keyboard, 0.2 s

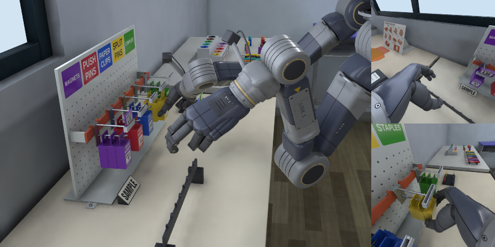R -80 474 1194, -62 77 13, 21 1 98, 39, tips 15 19 124, 24 73 126, 7 73 125, -10 42 57, -22 42 53. L -5 356 739, -36 82 44, 78 0 63, 59, tips 15 -10 124, 24 -84 125, 6 -84 126, -10 -40 66, -22 -39 59. Base. Camera 1388, -1 40 92, 100 3 0

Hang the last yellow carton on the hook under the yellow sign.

R> a8 f1 w2 x15 L> x1
